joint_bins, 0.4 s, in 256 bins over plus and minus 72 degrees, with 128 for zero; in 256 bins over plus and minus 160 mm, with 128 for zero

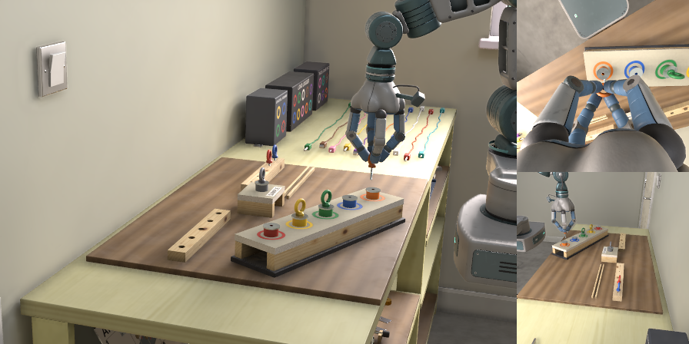R joints 82 -100 -3 120 1 62 -1, 366 -78 164, 1 0 -100, 95 31 1, 10, tips 0 -14 157, 15 0 156, 0 15 157, -15 0 157. Torso joints 569. Base. Camera 112 1625 614, 27 -92 -28, -96 -29 3

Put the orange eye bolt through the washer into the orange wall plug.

128 127 127 129 128 128 127 0 128 128 128 128 128 128 127 128 129 128 128 128 128 128 128 128
